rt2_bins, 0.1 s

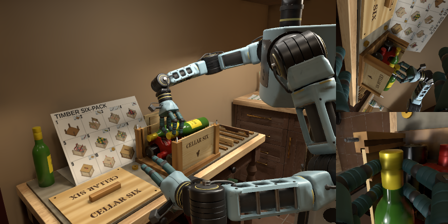R 443 -26 179, -34 39 -86, 74 -46 -50, 20, tips 19 -18 130, 19 18 131, -19 19 131, -19 -17 131. L 391 333 171, 61 -73 -32, 49 3 87, 112, tips 19 66 131, 19 -66 131, -19 -66 131, -19 66 131. Base. Camera 222 889 533, 25 -93 -27, -97 -25 -3

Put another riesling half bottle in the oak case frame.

0 127 128 122 128 128 128 242 128 128 128 128 128 128 128 128 128 128 128 128 128 128 128 128 128 128 0 128 128 128 128 128 128 128 128 128 128 128 128 128 128 128
